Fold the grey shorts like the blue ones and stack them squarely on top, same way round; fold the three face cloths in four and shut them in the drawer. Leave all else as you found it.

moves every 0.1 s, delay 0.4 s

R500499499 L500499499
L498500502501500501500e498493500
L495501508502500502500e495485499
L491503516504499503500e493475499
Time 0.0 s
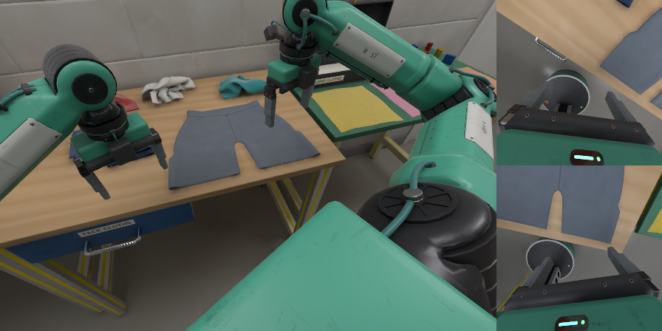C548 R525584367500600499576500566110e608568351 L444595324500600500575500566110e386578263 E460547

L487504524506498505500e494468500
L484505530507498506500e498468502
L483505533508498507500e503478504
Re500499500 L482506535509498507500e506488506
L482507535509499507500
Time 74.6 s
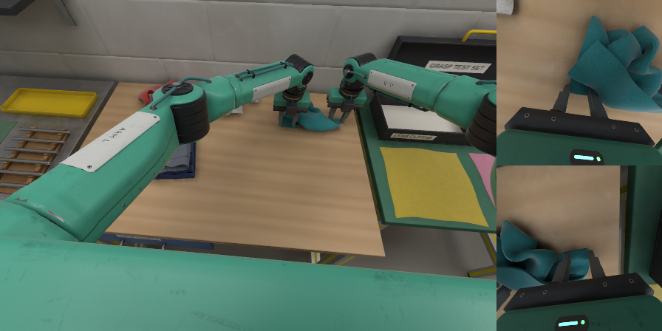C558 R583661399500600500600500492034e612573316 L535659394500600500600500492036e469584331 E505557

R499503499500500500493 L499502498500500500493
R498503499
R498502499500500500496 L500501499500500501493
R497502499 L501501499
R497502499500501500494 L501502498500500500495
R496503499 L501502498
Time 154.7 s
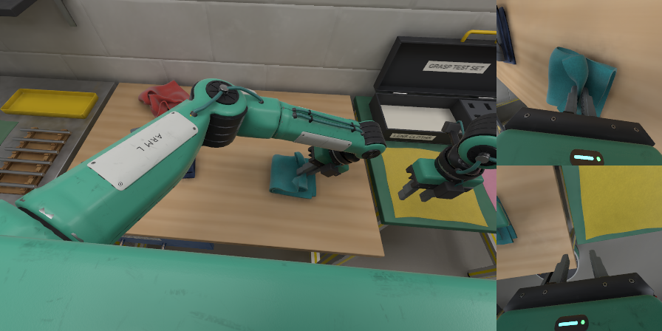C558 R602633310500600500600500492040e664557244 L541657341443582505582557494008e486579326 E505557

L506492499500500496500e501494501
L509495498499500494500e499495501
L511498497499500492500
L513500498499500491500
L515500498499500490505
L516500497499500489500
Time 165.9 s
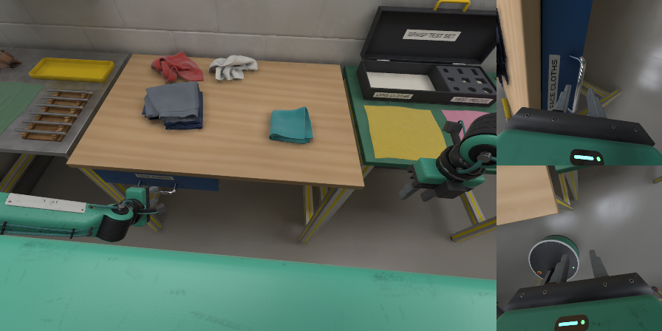C558 R603632310500600500600500492040e665557244 L422681335505571570495571429031e353580282 E505557

L500503504
L500503503e504502506
L500504503e504501507
L499504503
L499504503
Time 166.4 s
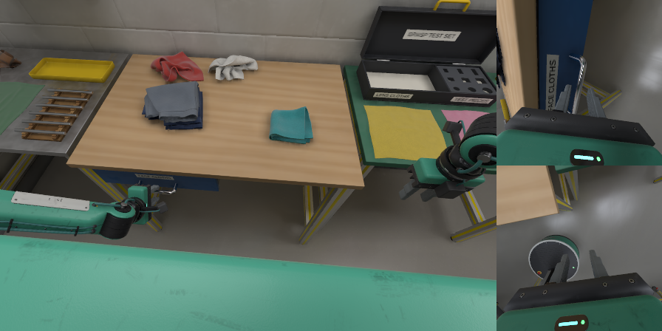C558 R603632310500600500600500492040e665557244 L422683337505571570495571429031e354581283 E505557

L500503503
L500503502
L500502501
hold
hold
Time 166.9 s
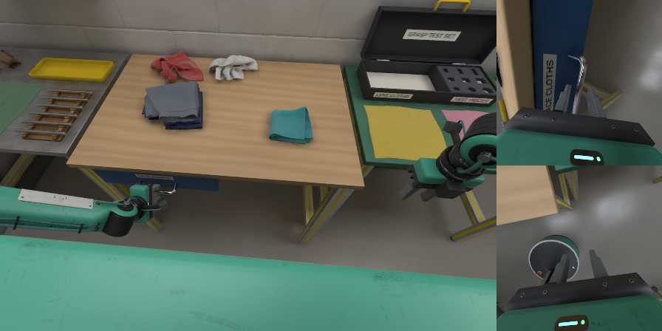C558 R603632310500600500600500492040e665557243 L422686340505571570495571429031e355581285 E505557

hold
L499499499500500500469
hold
hold
L500501498
hold
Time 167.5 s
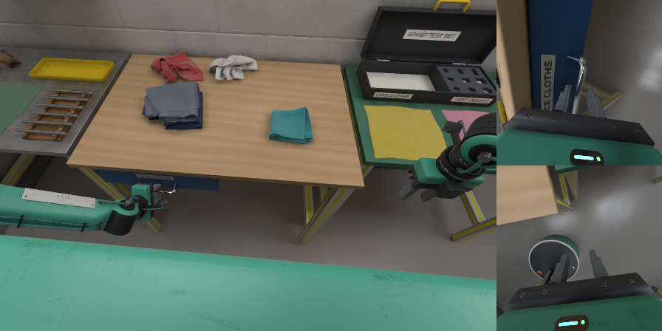C558 R603632310500600500600500492040e665557243 L422687340505571570495571429031e356582286 E505557

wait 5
L500501497
L500501493
L499501488
L499501483
L498501479
L498501477
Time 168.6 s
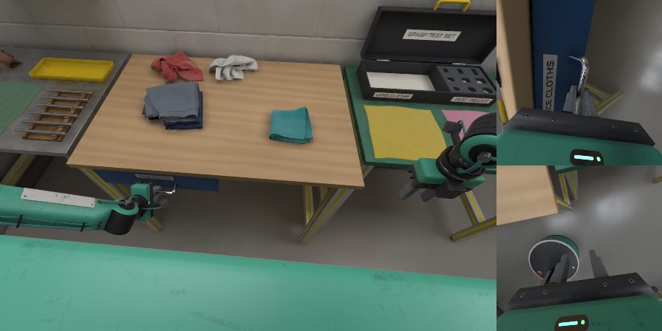C558 R603632310500600500600500492040e665557243 L422686341505571571495571430012e356582286 E505557

L498501476
L498501477
L498501478
L498501478
L498501477
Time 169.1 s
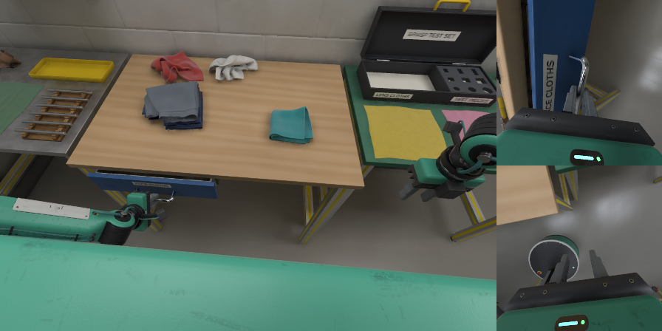C558 R603632310500600500600500492040e665557243 L421686332505570571495571430012e354582282 E505557

L498501477
L498501478
L498501478
L498501478
L498501478
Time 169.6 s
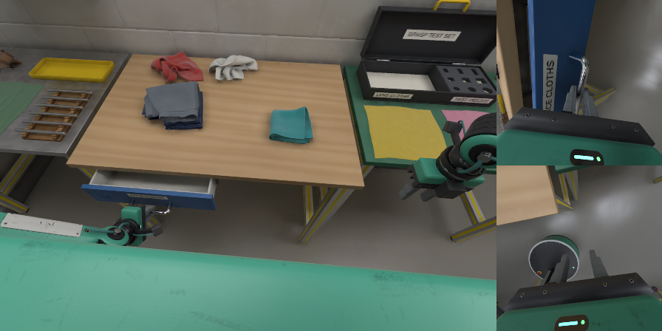C558 R603632310500600500600500492040e665557243 L420686322505570571495571430012e352583277 E505557

L497501477
L497501477
L497501478
L497501478
L497501478
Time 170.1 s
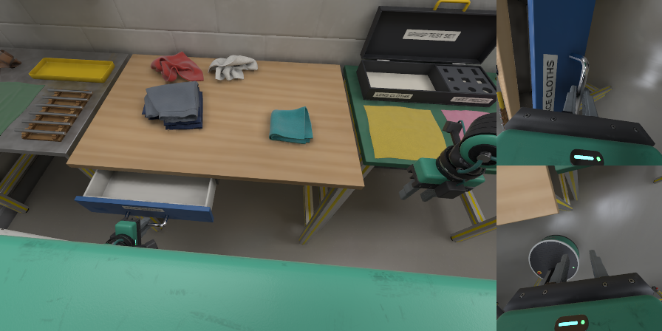C558 R603632310500600500600500492040e665557244 L420686311506570571495571430012e350583273 E505557

L497501478
L497501478
L497501477500500500500
L497501478
L497501480
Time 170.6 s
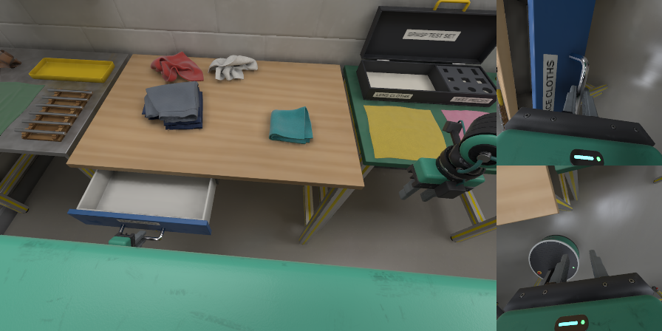C558 R603632310500600500600500492040e665557244 L419686300506570571495571430012e349584269 E505557

L498501483
L498501486
L498501490
hold
hold
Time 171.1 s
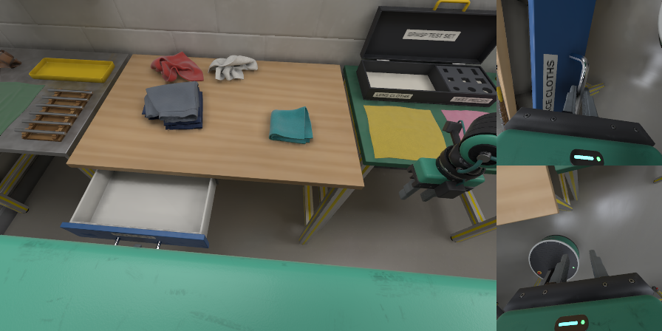C558 R603632310500600500600500492040e665557244 L418686290506570571495572430012e348585266 E505557

hold
L499501498
L499501496
L498501494
L498501492e498500494
L498501492e498500493
L498500492e499500495
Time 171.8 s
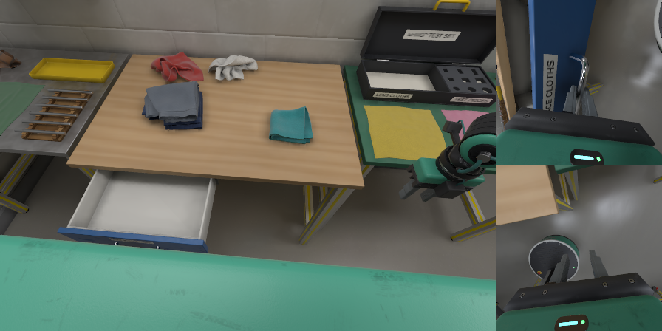C558 R603632310500600500600500492040e665557244 L418686287506570571495572430012e348585265 E505557

L498500493e499500497
L498500493
L498500492
L498500492
L498500492
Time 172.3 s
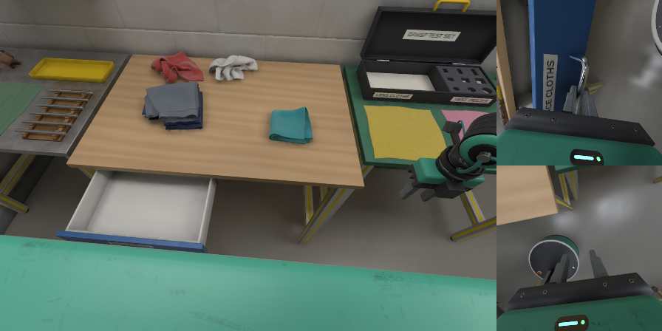C558 R603632310500600500600500492040e665557244 L417686285506570571495572430012e348586263 E505557

L498500492
L498500492
L498500492
L498500492
L498500492
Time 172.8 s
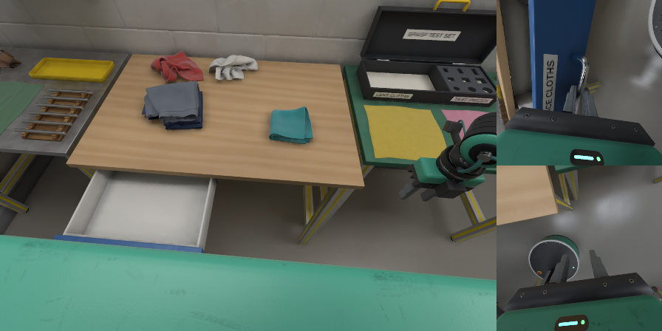C558 R603632310500600500600500492040e665557244 L417686282506570571495571430012e348586262 E505557

L498500492
L498500492e499500494
L498500492e499500494
L498500492e499500495
L498500492e499500496
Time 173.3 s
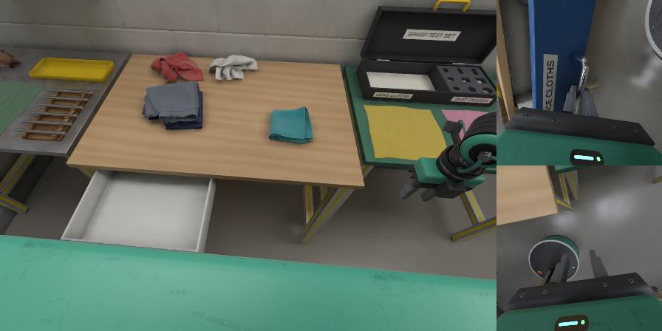C558 R603632310500600500600500492040e665557244 L417686278506570571495571430012e348587261 E505557

L498500492
L498500492
L498500492
L498500492
L498500493
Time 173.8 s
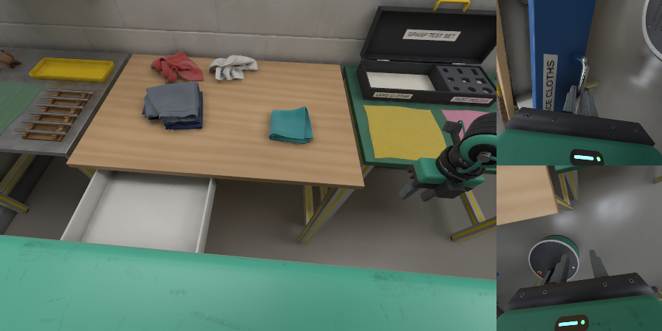C558 R603632310500600500600500492040e665557244 L417686275506570571495571430012e347587259 E505557

L498500493
L498500492
L498500492
L498500490
L499500499
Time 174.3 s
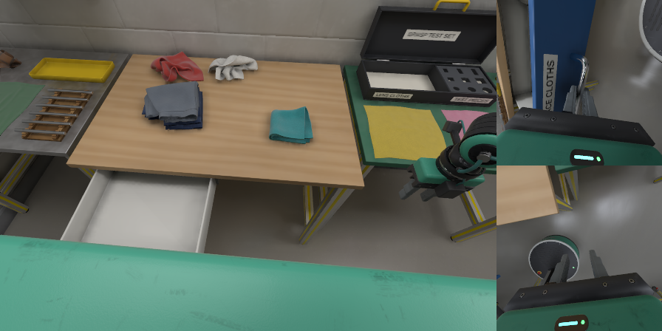C558 R603632310500600500600500492040e665557244 L416686272506570571495571430012e347588258 E505557

hold
hold
hold
hold
hold
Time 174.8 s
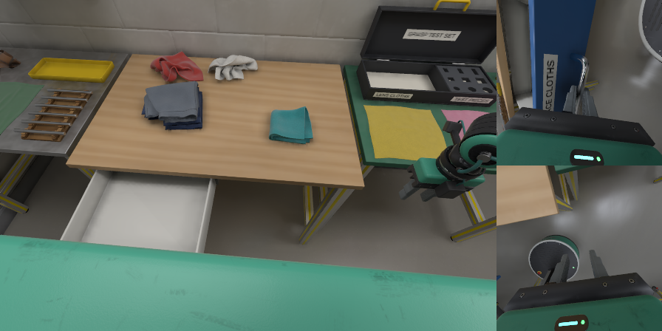C558 R603632310500600500600500492040e665557243 L416686271506570571495572430012e347588257 E505557

L499500499500500500514
L499500499499500500508
hold
hold
L500497496501500500512
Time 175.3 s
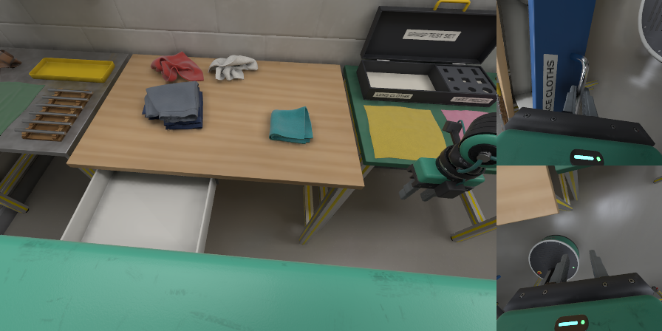C558 R603632310500600500600500492040e665557244 L416686271506570571495571430012e347588257 E505557

L499491489
L497484483500500500500
L495476482499499500500
L488472486
L474473495498498499500
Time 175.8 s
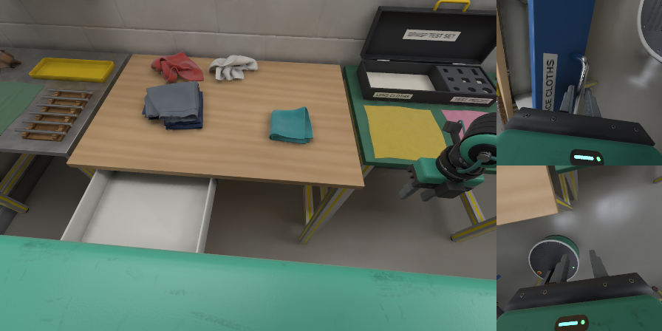C558 R603632310500600500600500492040e665557244 L416686271506570571495571430020e347587257 E505557

L461477502498498498500
L452479505498498497500
L451480505498498498500
L458481505497498498500
L469483507496496497509
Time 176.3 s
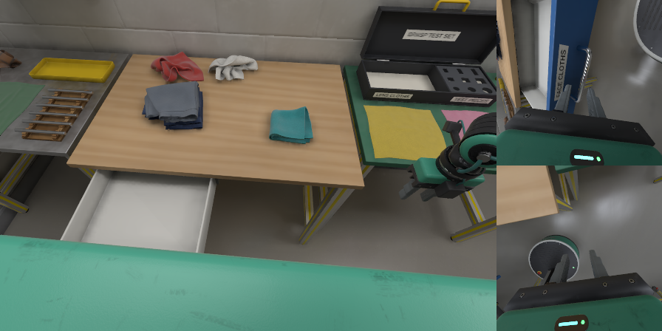C558 R603632310500600500600500492040e665557244 L410674264505572569497570428032e343574251 E505557

L480484512493493496500
L489485519490490495511e507466490
L493486529489489495500
L496487537488489494508
L498488542489489494500
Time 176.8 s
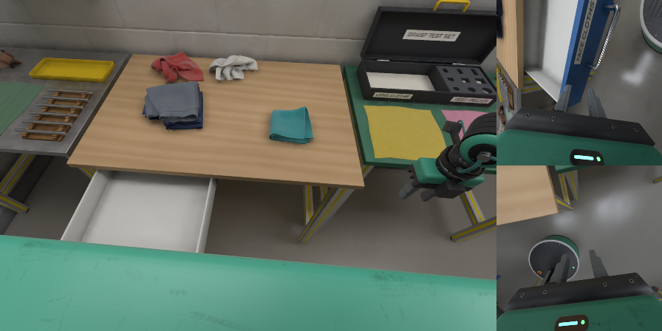C558 R603632311500600500600500492040e665557244 L388664268505575566503566425037e342542240 E505557

L500488541489489494506
L502489539490489494500
L505489536491489495500
L509490534493489496500
L515490533494489497500
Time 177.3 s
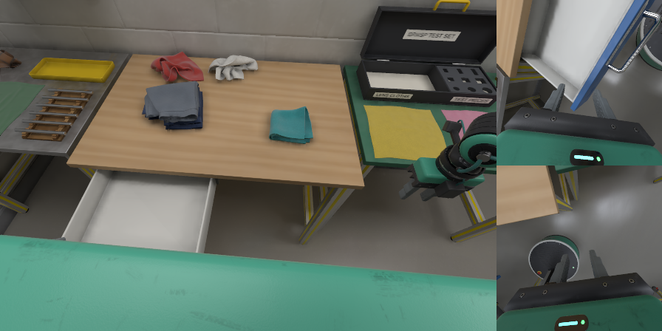C558 R603632311500600500600500492040e665557244 L384657284502586550525548416056e345527237 E505557

L522490531495489497500
L527490530495489497500e498517521
L531491530495489497500
L532492528495490497500
L529493522496492498500
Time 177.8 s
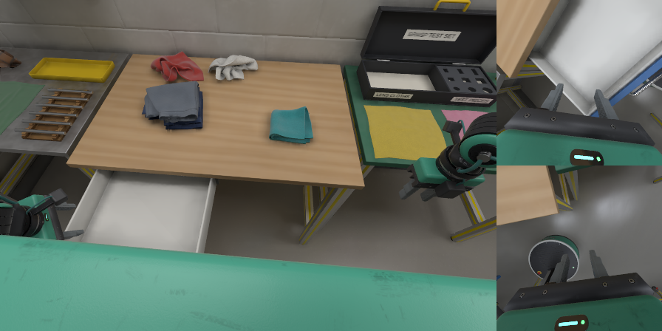C558 R603632310500600500600500492040e665557244 L388652304501593537545532417062e346524250 E505557

L525494518497493498500
L523495517497493498500e497596482
L524495517497493498500
L528496519497492498500
L531497521496491498500
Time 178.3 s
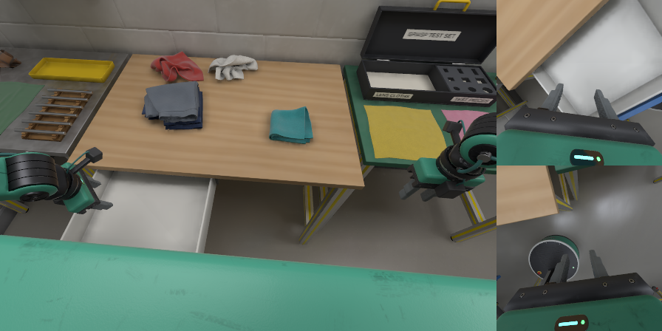C558 R603632310500600500600500492040e665557243 L403648318500596527561522424062e343544255 E505557

L535497523495491498500
L537497524495491498500
L535498525496492498500
L534499525498493498500
L534499524498493498500
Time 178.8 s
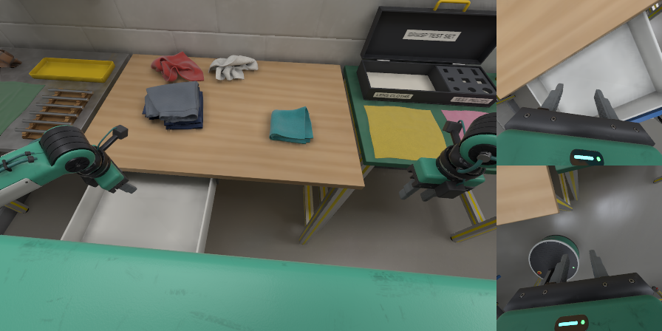C558 R603632310500600500600500492040e665557244 L417646329501598521572514432062e349592254 E505557

L535499523498493498500e535520537
L535499523498494499500e530508539
L534499523498494499500e527501538
L535498523498493498500e526497537
L536499523498493497500e529500534
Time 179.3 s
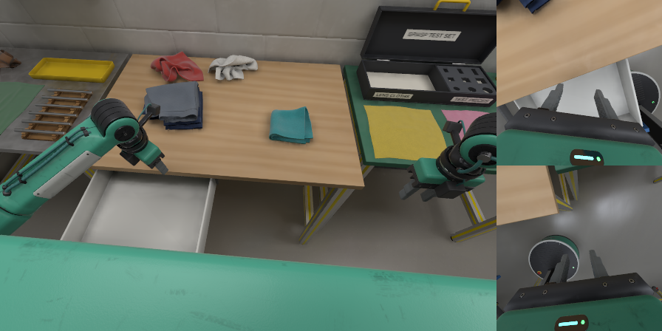C558 R603632310500600500600500492040e665557243 L436645342502599514582506443062e368615275 E505557

L536499522498494498500e530499532
L536499522498494498500e530495531
L536498522498493498500e532497528
L537499521498493498500e537501525
L538499520498494498500
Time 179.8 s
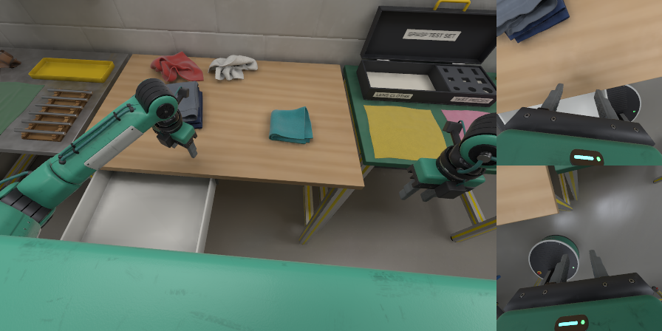C558 R603632310500600500600500492040e665557243 L455645355504599510588501453062e383617294 E505557

L538499520498494497500
L538499520498494497500
L538499519499493498500
L539499519499493498500
L540499519498494498500
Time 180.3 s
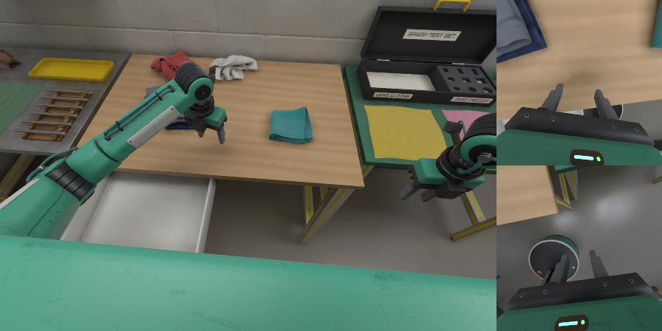C558 R603632310500600500600500492040e664557243 L475645367506600506593497464062e402617309 E505557

L540498519498494498500
L540498518498493498500
L540499517498493498500
L539499516499494498500
L537498515499494498500
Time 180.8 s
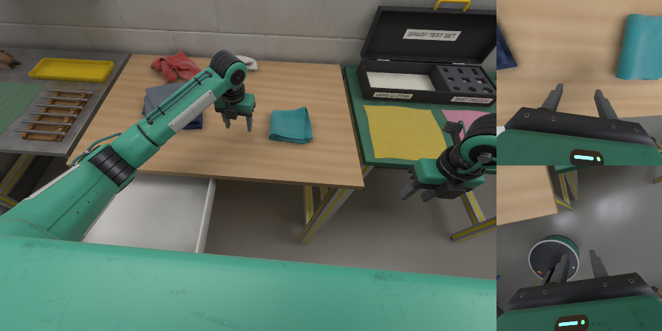C558 R603632310500600500600500492040e664557243 L496646378509600502597492476062e423615318 E505557

L533499512499494498500
L525499509499496498500
L515499506
L506498502500499499500
hold
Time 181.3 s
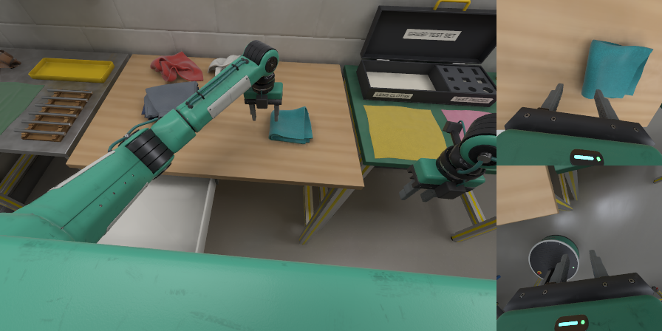C558 R603632310500600500600500492040e664557243 L517645388512599499599488488062e445609324 E505557

L499499499
hold
L500500499501500500503
L500501500
L500504501500500500494
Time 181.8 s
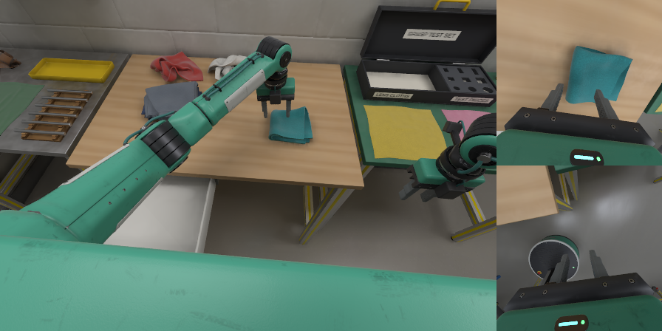C558 R603632310500600500600500492040e664557243 L525645391513599498599487492062e454605325 E505557

L501507503
L502510503
L502511503501500499500
L500511502501500499497
L500511500501500500507
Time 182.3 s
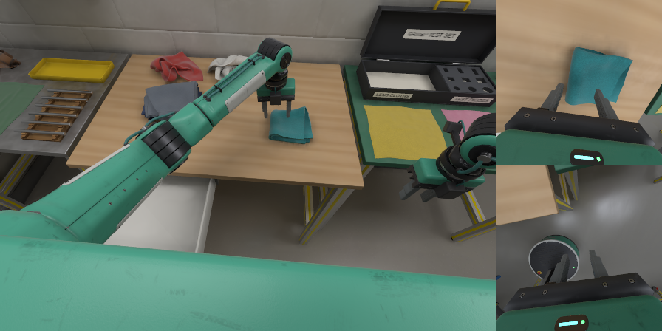C558 R603632310500600500600500492040e664557243 L525646391513599498599487492059e454605325 E505557

L499512499
L500512499
L499510499
L499507499
L499504499
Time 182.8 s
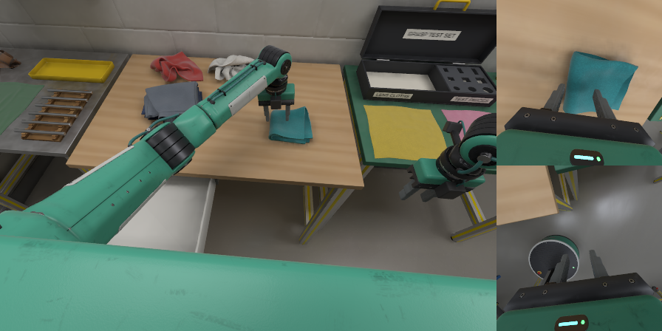C558 R603632310500600500600500492040e664557243 L526653393514599499599486492056e456606325 E505557

hold
hold
hold
hold
hold
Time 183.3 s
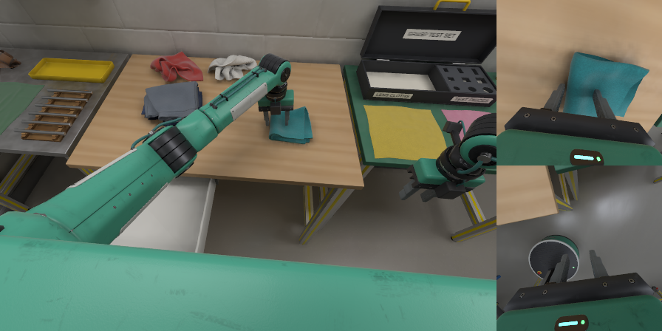C558 R603632310500600500600500492040e664557243 L526658393513599499599487492056e457607324 E505557

L498499499
hold
L498499499
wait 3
L499500499
L499501499
L499501499
L499501499
L499501499
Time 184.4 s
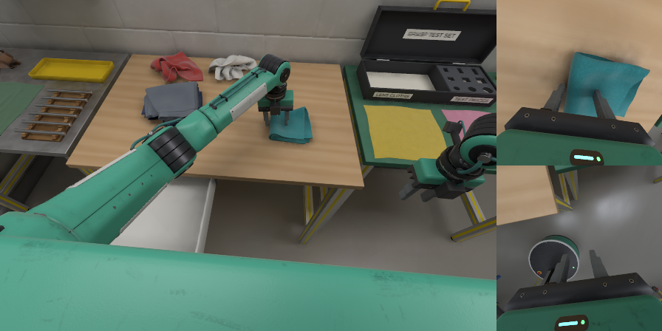C558 R603632310500600500600500492040e664557243 L526658393514599499599486492056e457608324 E505557

L499501499
L499501499
L499501499
L499502499
hold
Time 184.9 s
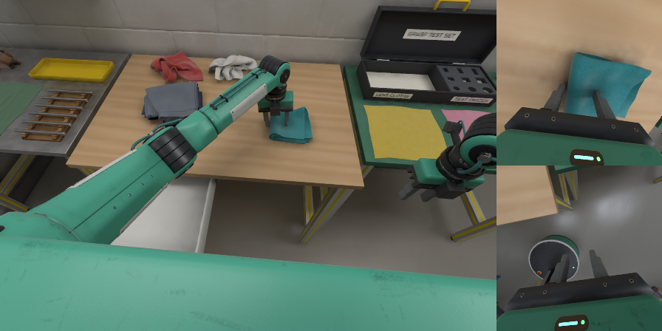C558 R603632310500600500600500492040e664557243 L526659393514599499599486492056e457608324 E505557

hold
L499501499500500500493
L500501499
L500501499500499500490
L501501499
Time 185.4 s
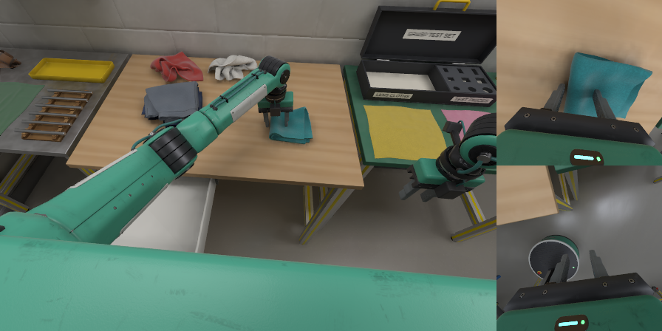C558 R603632310500600500600500492040e664557243 L526659393514599499599486492056e457608324 E505557

L500502499500500501495
L501502499
L501502499500500501493
hold
L500502499500500500494
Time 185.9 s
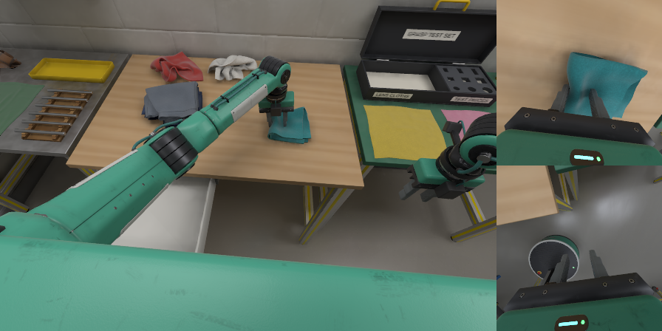C558 R603632310500600500600500492040e664557243 L527659393515599500599485492037e458608323 E505557

L501502499
L501502499500500501492
L502502499
L502502498500500500490
L502501498500500500490
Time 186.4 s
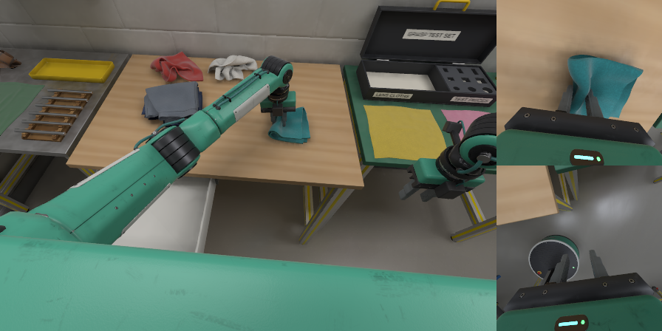C558 R603632310500600500600500492040e664557243 L528659393514599499599486492025e459607324 E505557

L501502498500500500492
L502502498
L502502498500500500493
L503501498500500500493
L502502498499500500493
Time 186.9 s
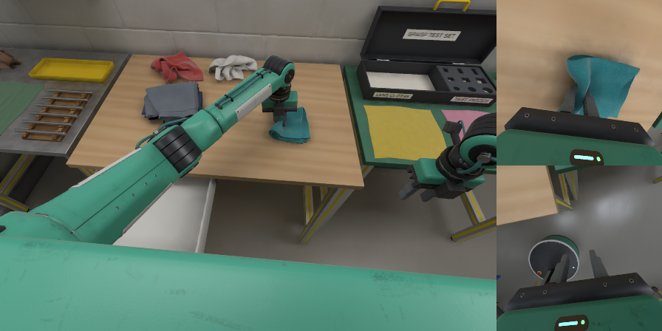C558 R603632310500600500600500492040e664557243 L529659393514599500599486492014e460607324 E505557

L501502498
hold
hold
hold
hold
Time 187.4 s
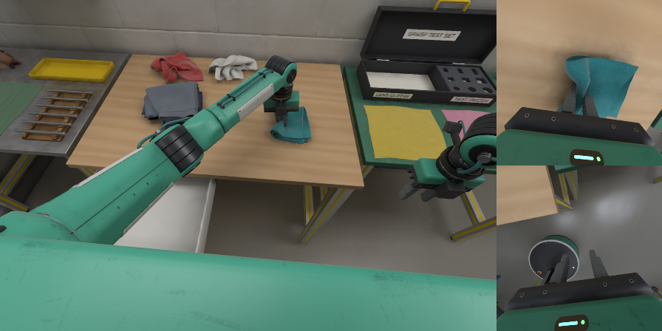C558 R603632310500600500600500492040e664557243 L531659393514599499599486492013e461606324 E505557

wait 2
L500497498500499501500
L499491498
L499484497500500502500
L497478496500500503500
L497473495500500504500
L495471494500500504500
L493469491500500504500
L490469488500500503500
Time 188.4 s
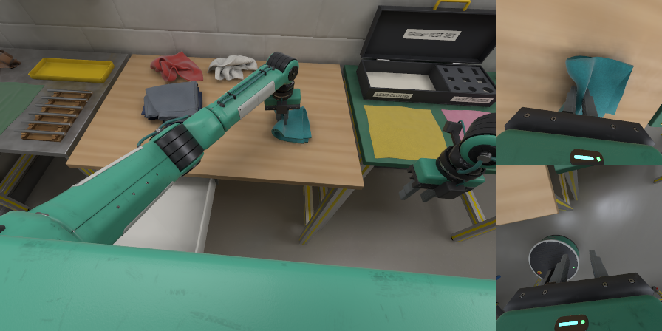C558 R603632310500600500600500492040e664557243 L531655393512599500599488492012e461605324 E505557

L488471486500500503500
L486474485500500503500
L485479484500500503500e487498504
L484484484500500503500e484497505
L483490485e480496505
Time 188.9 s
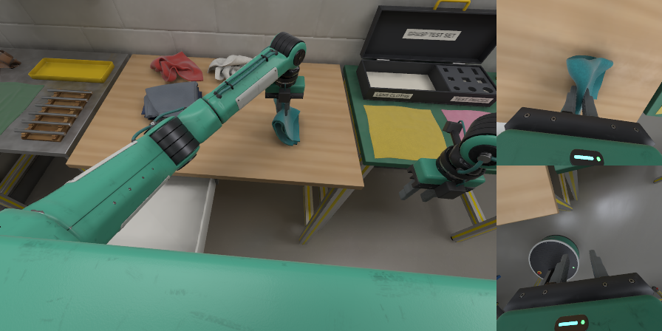C558 R602632310500600500600500492040e664557243 L528640389506600500600494492012e458603326 E505557

L483494485499500501500e477495505
L482496485e475495504
L481497485e474495504
L480497484e472495503
L478497484e471494502
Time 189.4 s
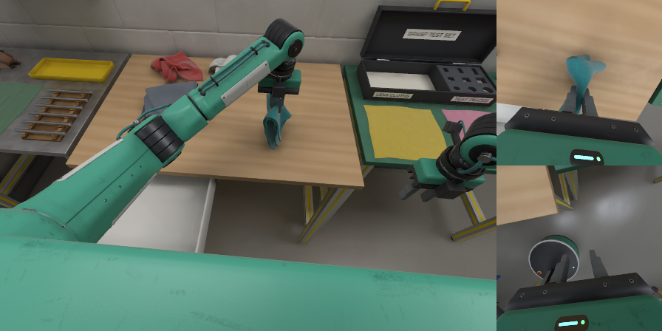C558 R603632310500600500600500492040e664557243 L521631381501600501600499492012e449603328 E505557

L477497484e469491502
L475497484e468490501
L474498483e466487501
L473498483e464482501
L471498483e463479500
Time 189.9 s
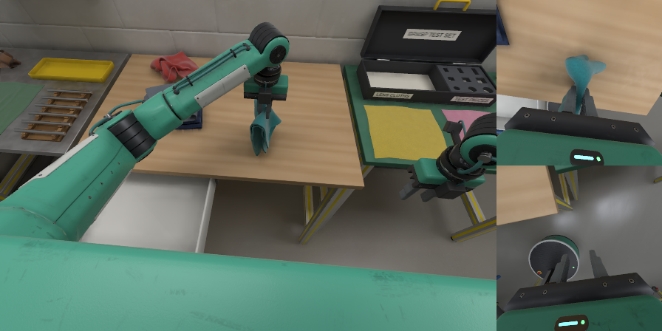C558 R603632310500600500600500492040e664557243 L511629373500600500600500492012e433600329 E505557

L470498483e464484496
L471499483e469492493
L473499484e474501490
L478499488e480502491
L484499491
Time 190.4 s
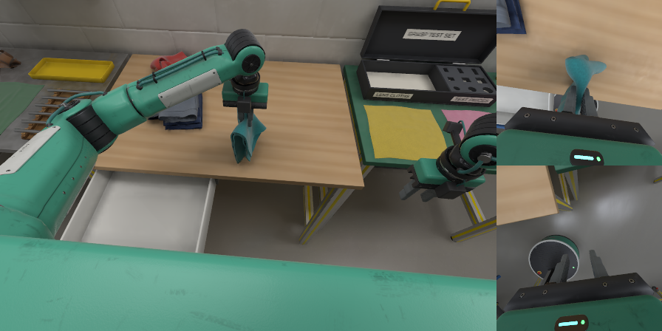C558 R603632310500600500600500492040e664557243 L498628365500600500600500492012e414592329 E505557

L491499495
hold
hold
hold
hold
